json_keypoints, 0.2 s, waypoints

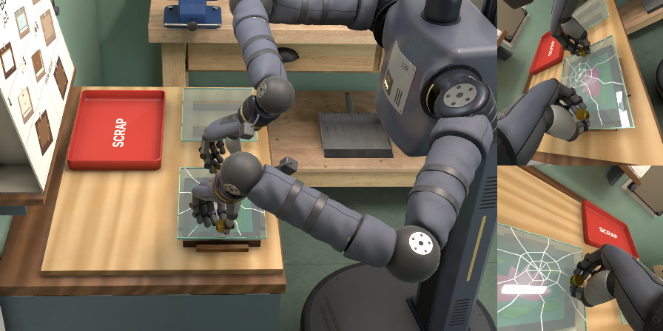R 506 57 68, 0 0 -100, 84 -54 0, 16, tips 16 32 124, 22 63 125, 4 63 124, -13 60 121, -28 62 109. L 531 231 67, -1 0 -100, -24 97 1, 16, tips 15 -33 124, 21 -63 125, 4 -63 124, -13 -60 121, -27 -61 110. Base. Camera 756 1414 1092, -18 -79 -59, -98 20 3
{"right": {"points": [505.7, 56.7, 187.7, 490.5, 66.4, 67.7, 520.6, 47.0, 67.7], "thumb": [16.3, 31.9, 123.8], "index": [21.6, 62.9, 124.9], "middle": [4.1, 62.5, 124.2], "ring": [-12.6, 60.0, 121.2], "little": [-27.9, 61.6, 109.5]}, "left": {"points": [532.0, 230.5, 187.2, 526.8, 248.3, 67.3, 535.4, 213.7, 67.1], "thumb": [14.9, -32.6, 123.5], "index": [21.0, -63.3, 124.9], "middle": [3.6, -63.3, 124.2], "ring": [-12.6, -60.0, 121.3], "little": [-27.5, -61.4, 109.5]}, "base": [0.0, 0.0, 0.000]}

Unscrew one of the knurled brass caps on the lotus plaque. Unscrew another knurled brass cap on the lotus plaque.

{"right": {"points": [506.6, 54.0, 189.4, 496.2, 54.9, 69.5, 516.5, 53.0, 69.4], "thumb": [16.7, 53.5, 115.7], "index": [20.1, 49.8, 120.9], "middle": [4.1, 57.9, 122.7], "ring": [-12.6, 58.9, 121.2], "little": [-27.8, 61.5, 109.5]}, "left": {"points": [532.4, 227.8, 189.1, 525.7, 236.2, 69.1, 539.0, 220.9, 69.0], "thumb": [17.1, -54.5, 115.6], "index": [20.0, -50.3, 121.0], "middle": [4.2, -58.0, 123.1], "ring": [-12.6, -60.0, 121.1], "little": [-27.4, -61.3, 109.5]}}
